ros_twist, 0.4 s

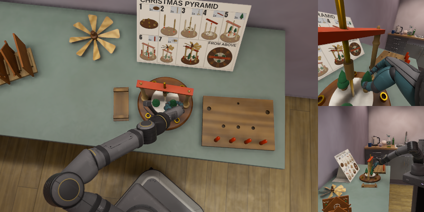R 262 -412 107, 45 -45 -77, -69 -72 2, 11, tips 13 22 105, 13 54 105, 6 38 53. Base. Camera 92 -139 1192, 18 -20 -96, -76 -65 -1

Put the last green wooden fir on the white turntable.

twist: {linear: {x: 0.000, y: -0.002, z: -0.017}, angular: {x: 0.01, y: 0.02, z: 0.00}}
gripper: {position: 0.000}
thumb: {thumb_x: 0.000, thumb_y: 0.000, thumb_z: 0.000}
index: {index_x: 0.000, index_y: 0.000, index_z: 0.000}
middle: {middle_x: 0.000, middle_y: 0.000, middle_z: 0.000}
cmd_vel: {linear: {x: 0.000, y: 0.000}, angular: {z: 0.000}}
